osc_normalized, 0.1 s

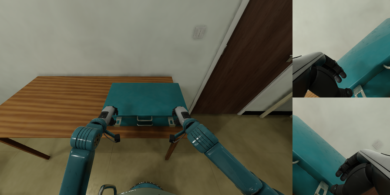R 434 -153 206, 37 5 -93, 93 1 37, 21, tips 15 29 125, 21 64 126, 4 64 125. L 435 167 208, 38 -5 -93, -93 -1 -38, 26, tips 15 -26 124, 21 -67 125, 4 -67 125. Base. Head 0 46. Camera 126 1 677, 70 0 -72, 0 -100 0

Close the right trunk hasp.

[0.000, 0.000, 0.000, 0.000, 0.000, 0.000, 0.56, 0.000, 0.000, 0.000, 0.000, 0.000, 0.000, 0.000, 0.000, 0.000, 0.000, 0.000, 0.000, 0.000, 0.000, 0.000, 0.46, 0.026, -0.011, 0.000, 0.000, -0.028, 0.003, 0.000, -0.010, 0.003, 0.000, 0.000, 0.000, 0.000, 0.000]
